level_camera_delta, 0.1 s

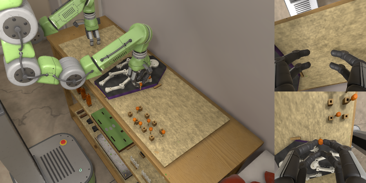R 21 785 822, 0 100 0, -85 0 -53, 9, tips 18 -12 146, 18 14 146, -18 6 146, -18 -5 146. L -229 791 1140, 0 100 1, -34 -1 94, 50, tips 19 33 132, 18 -33 132, -18 -33 132, -18 33 132. Base. Camera 893, 1 72 69, 100 -2 0

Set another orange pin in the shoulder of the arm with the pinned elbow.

R516499553501500499491t500512494i500482491m500482490r500519490 L500500500500500500501t500500501i500500500r500500500 B500500500
